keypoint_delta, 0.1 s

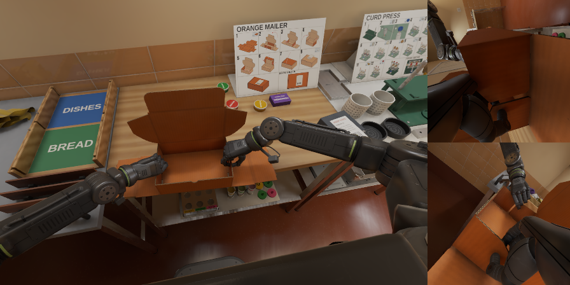R 54 582 324, -16 98 -8, -98 -17 -8, 0, tips 17 30 90, 16 42 92, 6 37 53, -9 36 47, -18 35 43. L -191 575 340, 4 55 83, -100 8 -1, 0, tips 17 -33 91, 16 -45 90, 5 -38 52, -9 -36 47, -18 -35 42. Base. Head -10 54. Camera 625, 0 81 59, 100 0 0

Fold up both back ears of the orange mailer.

R500502501500500499500500499t499518489i504484486m500500500r500499499l500500500 L510509497500487509500488509t502482490i505517484m500500501r500501500l500500500 B500500500
